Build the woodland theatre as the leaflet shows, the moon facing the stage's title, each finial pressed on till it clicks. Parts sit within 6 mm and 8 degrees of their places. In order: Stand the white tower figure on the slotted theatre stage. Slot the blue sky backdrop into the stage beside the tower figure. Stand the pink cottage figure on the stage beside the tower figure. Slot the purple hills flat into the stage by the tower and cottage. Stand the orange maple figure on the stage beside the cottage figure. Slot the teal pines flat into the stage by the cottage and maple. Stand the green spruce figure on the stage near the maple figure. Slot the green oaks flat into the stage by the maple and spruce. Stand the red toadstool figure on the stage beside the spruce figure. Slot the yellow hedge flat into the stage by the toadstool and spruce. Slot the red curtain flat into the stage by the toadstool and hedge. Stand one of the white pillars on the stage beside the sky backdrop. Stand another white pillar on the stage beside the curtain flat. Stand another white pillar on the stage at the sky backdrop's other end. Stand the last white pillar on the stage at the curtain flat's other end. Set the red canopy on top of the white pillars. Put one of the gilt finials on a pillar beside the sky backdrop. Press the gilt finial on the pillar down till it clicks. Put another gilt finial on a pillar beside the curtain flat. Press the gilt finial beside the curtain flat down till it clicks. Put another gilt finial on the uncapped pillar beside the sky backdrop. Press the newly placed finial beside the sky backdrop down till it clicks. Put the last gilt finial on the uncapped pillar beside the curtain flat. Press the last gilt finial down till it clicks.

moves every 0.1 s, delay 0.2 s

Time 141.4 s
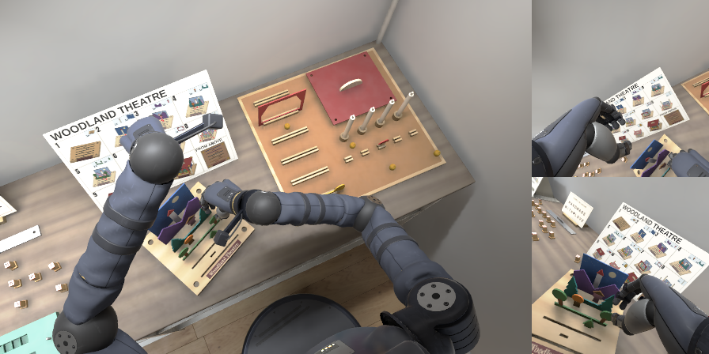C571 R467735312479597488427492568012t514533625i524560625m506560625r490541566l479538559e563733310 L450672326500600500557500418030t515476624i521431626m504431625r488430622l473428609e428663245

R500476499e498478501 L501476499e501478501
R500479500e499479500 L500479500e500480500
R500484500e501481499 L500484500e499482500
R500491500e502487498 L500491500e498488499
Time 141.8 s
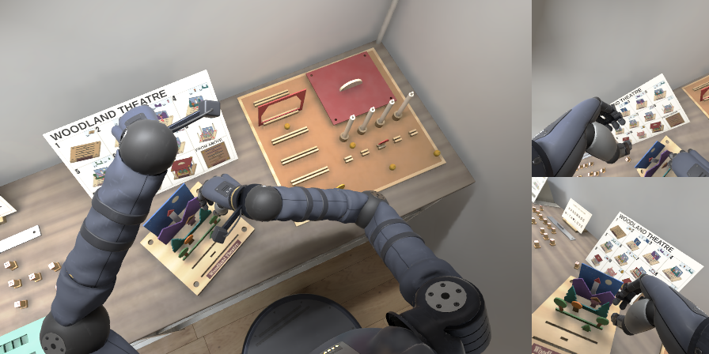C571 R467725311479597489427492568012t514533625i524560625m506560625r490541566l479538559e563726310 L450663326500600500557500418030t515476624i521431626m504431625r488430622l473428609e428656245

R500498500
hold
hold
hold
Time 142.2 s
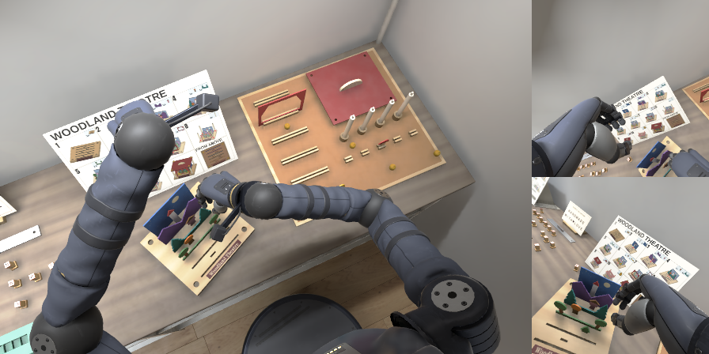C571 R467722311479597489427492568012t514533625i524560625m506560625r490541566l479538559e563720310 L450660326500600500557500418030t515476624i521431626m504431625r488430622l473428609e428650245

hold
Re497504495
Re492511487
Re491513483
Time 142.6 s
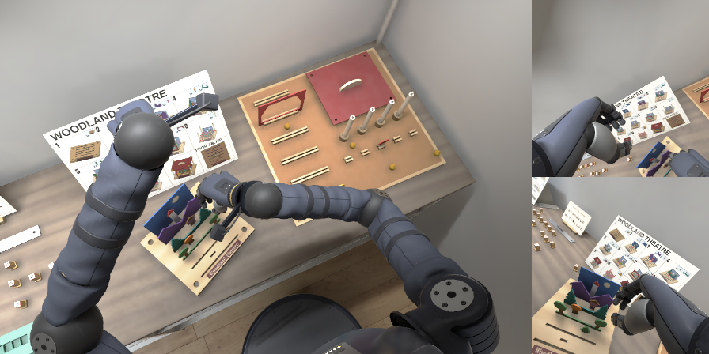C571 R467722312479597489427492568012t514533625i524560625m506560625r490541566l479538559e563721309 L450660326500600500557500418030t515476624i521431626m504431625r488430622l473428609e428651245

hold
hold
hold
hold
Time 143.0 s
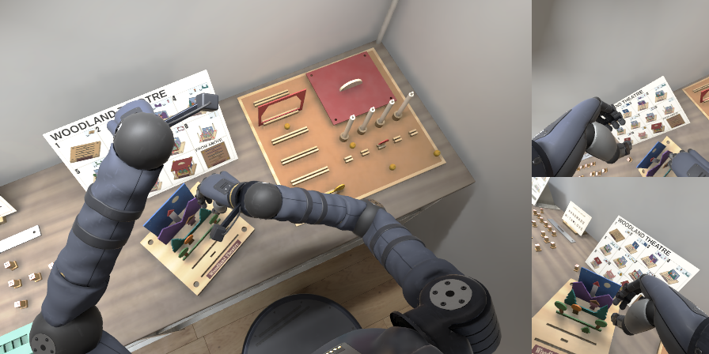C571 R467722311479597488427492568012t514533625i524560625m506560625r490541566l479538559e561724305 L450660326500600500557500418030t515476624i521431626m504431625r488430622l473428609e428650245

R506501503500501499500t501498500i500503500m500503500
R513502506
R524503511501502499500
R534505516502504499500t500499500
R542507520501504498500
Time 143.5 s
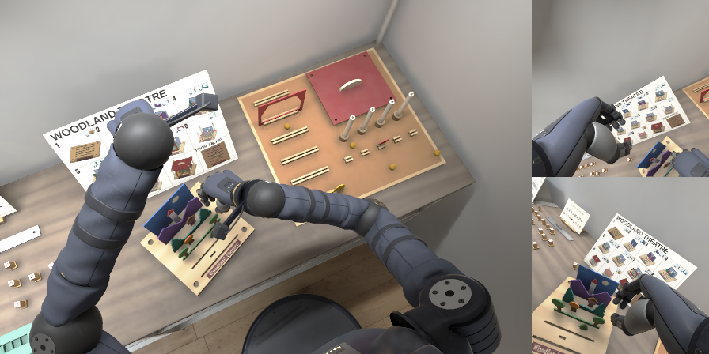C571 R469723313480597489427493568015t515532625i524562625m506562625r490541566l479538559e563725305 L450660326500600500557500418030t515476624i521431626m504431625r488430622l473428609e428650245

R546507521501504498500
R546507522502505498500
R546507522502505498500
R546507522501505498500
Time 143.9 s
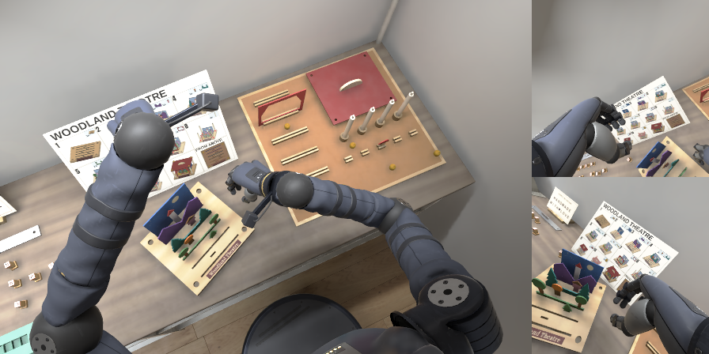C571 R487725321481598492431493572016t515531625i524563625m506563625r490541566l479538559e579726306 L450660326500600500557500418030t515476624i521431626m504431625r488430622l473428609e428650245

R546508521501505497500
R546508521502504497500
R546507522502504498500
R546507522501505498500
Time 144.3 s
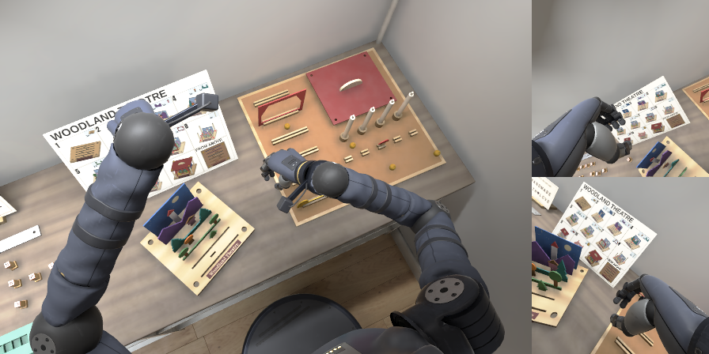C571 R510729332485599496438493578017t515531625i524563625m506563625r490541566l479538559e605722303 L450660326500600500557500418030t515476624i521431626m504431625r488430622l473428609e428650245

R546507522501505498500
R546508522502505498500
R546508522502505498500
R546508522501505497500e531483484
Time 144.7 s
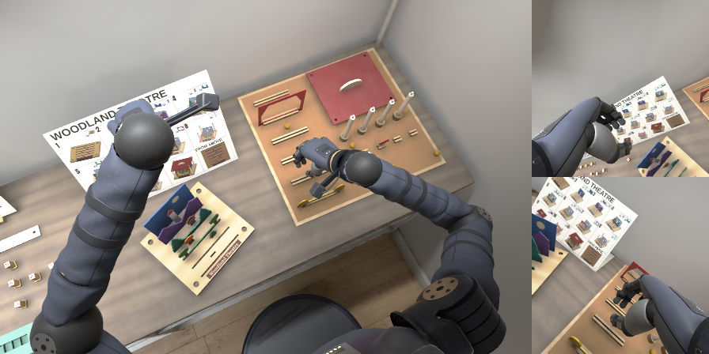C571 R530732343487599499443493582017t515531625i524563625m506563625r490541566l479538559e624715297 L450660326500600500557500418030t515476624i521431626m504431625r488430622l473428609e428650245

R545507522502505497500
R545507522502505498500
R546507521502505498500
R546508521501505497500
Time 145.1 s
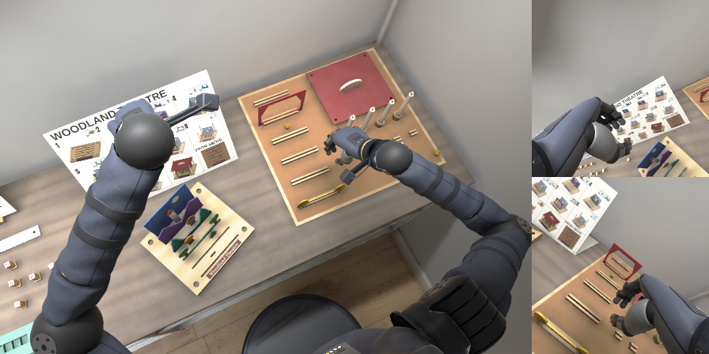C571 R551736353490599503449493586017t515531625i524563625m506563625r490541566l479538559e637707289 L450660326500600500557500418030t515476624i521431626m504431625r488430622l473428609e428651245

R546508522501505497500
R546507522502505498500
R545509521502505498500
R540513519502504498500
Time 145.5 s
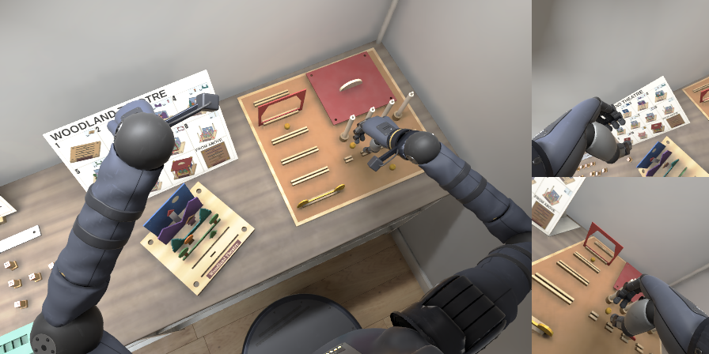C571 R569739361493600505454493589017t515531625i524563625m506563625r490541566l479538559e642705284 L450660326500600500557500418030t515476624i521431626m504431625r488430622l473428609e428651245

R532516515501503498500
R519517509
R507515503
R500508500
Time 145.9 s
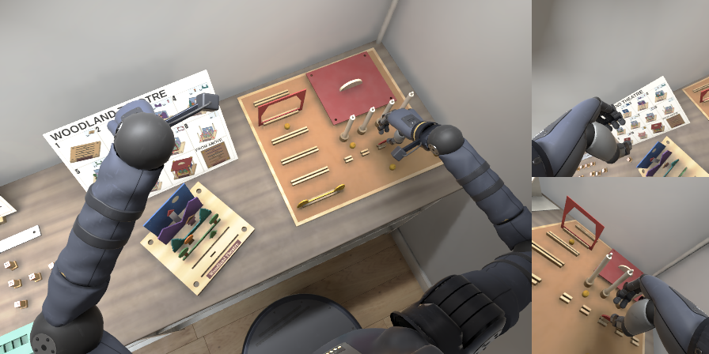C571 R587745370496600507460492591017t515531625i524563625m506563625r490541566l479538559e644705278 L450660326500600500557500418030t515476624i521431626m504431625r488430622l473428609e428651245

R499502500
hold
hold
hold
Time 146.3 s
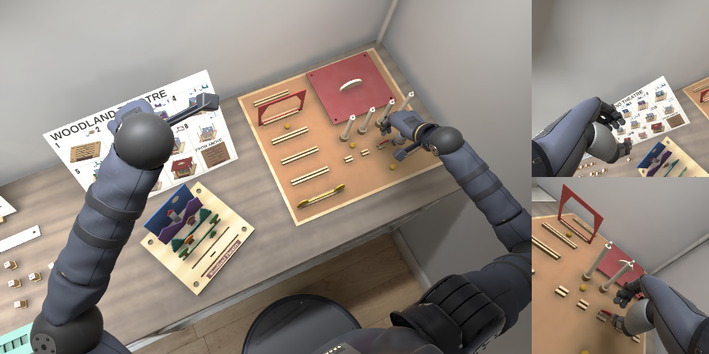C571 R588748371497600508460492591017t515531625i524563625m506563625r490541566l479538559e643706278 L450660326500600500557500418030t515476624i521431626m504431625r488430622l473428609e428651245

R500505500501501500500
R499511501
R499516501
R499518501
R499517501
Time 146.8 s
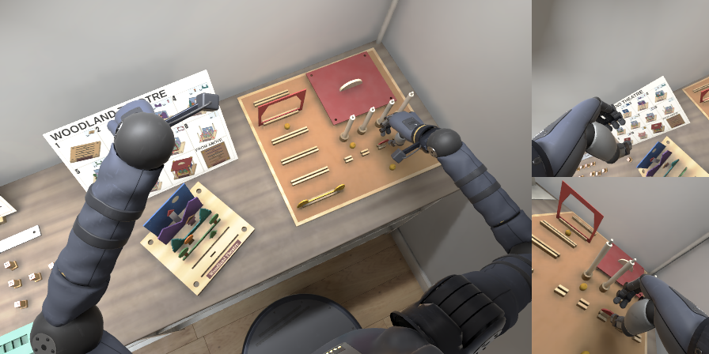C571 R588752371497600508461491592017t515531625i524563625m506563625r490541566l479538559e642708278 L450660326500600500557500418030t515476624i521431626m504431625r488430622l473428609e428651245

R500513501
R500507500
hold
hold
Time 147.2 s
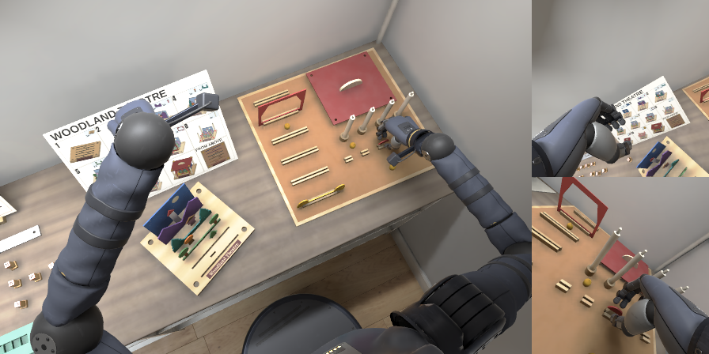C571 R588758372497600508461491592017t515531625i524563625m506563625r490541566l479538559e641710277 L450660326500600500557500418030t515476624i521431626m504431625r488430622l473428609e428651245

Rt500505500i500496500m500497500
Rt500506500i500495500m500496500
Ri500495500m500496500
Rt500505500i500495500m500496500
Rt500505500i500495500m500496500
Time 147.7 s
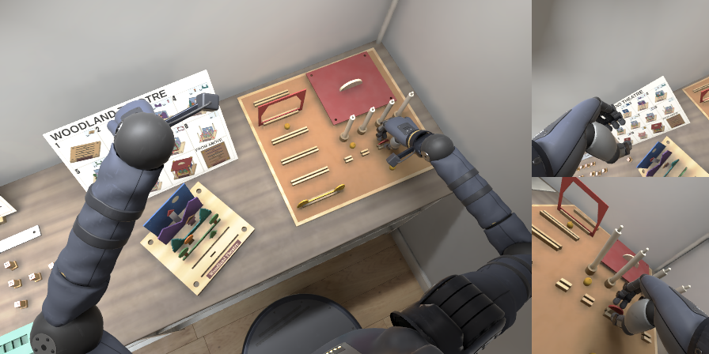C571 R588758371497600508461491592011t515534625i524560625m506561625r490541566l479538559e641710277 L450660326500600500557500418030t515476624i521431626m504431625r488430622l473428609e428651245

Rt500505500i500495500m500496500
Rt500505500i500494500m500496500
Rt500501499i500499499m500495500
Rt500507498i499497499m500498499l500501500
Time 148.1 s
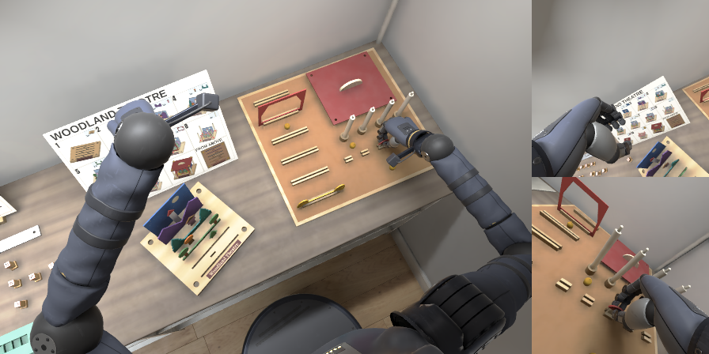C571 R588758371497600508461491592001t515539625i524555626m506556625r490541566l479538559e641710277 L450660326500600500557500418030t515476624i521431626m504431625r488430622l473428609e428651245

Rt501513495i498495497m500497497r500500497l500501498
Rt502518494i498492497m500496497l501500497
Rt502516494l501501497
R500499500m499494497r500500497l501501498
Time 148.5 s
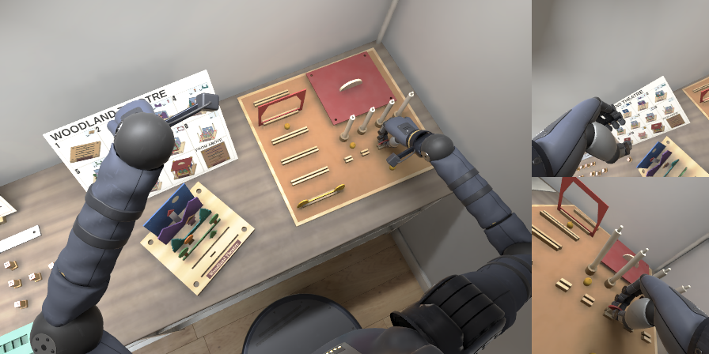C571 R588758371497600508461491592000t515541625i524554626m506555625r490541565l478539558e641710277 L450660326500600500557500418030t515476624i521431626m504431625r488430622l473428609e428651245

R500495500l501501498
R499491500r500500497l500500498
R500489500
R500490500r500501497l500500498
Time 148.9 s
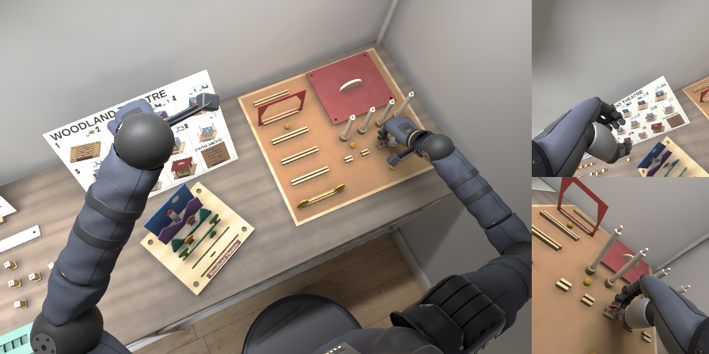C571 R588758371497600508461491592000t515542624i524554626m506555625r490541562l479540555e641710277 L450660326500600500557500418030t515476624i521431626m504431625r488430622l473428609e428651245

R499494500
R500498500
Rr500501498l500501498
hold
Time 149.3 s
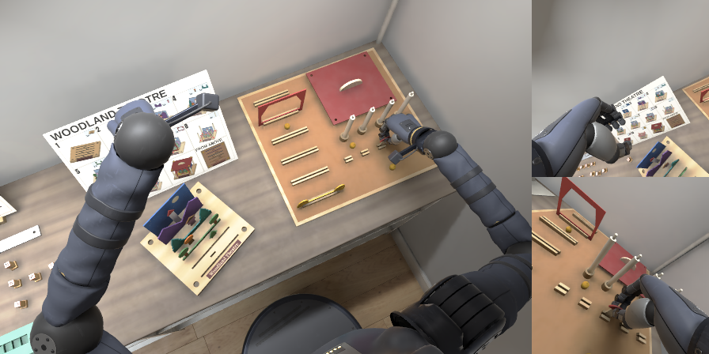C571 R587754371497600508461491592000t515542624i524554626m506555625r490541559l479540553e642709278 L450660326500600500557500418030t515476624i521431626m504431625r488430622l473428609e428651245

R500499499
R499494499i498491496r500501498l500501499
R496488497
R485486490500498500500
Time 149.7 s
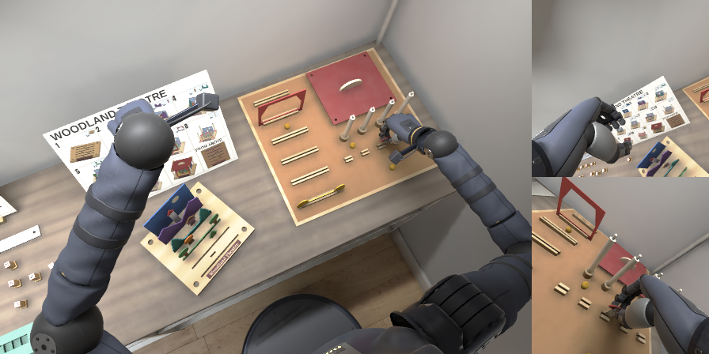C571 R588753371497600508461491592000t515542624i524554626m506555625r490542557l478541551e642709278 L450660326500600500557500418030t515476624i521431626m504431625r488430622l473428609e428651245

R472488482500497500500
R462493475500496500500
R457498472500496500500
R456501471500496500500
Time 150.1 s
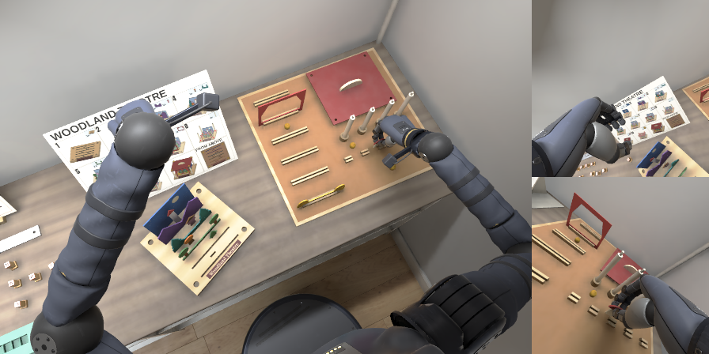C571 R577748364496600509457491590000t515542624i525554625m506555625r490543556l478542550e641709278 L450660326500600500557500418030t515476624i521431626m504431625r488430622l473428609e428651245

R456502471500495500500
R456502471500495500500
R456501471500496500500
R455501470500496500500
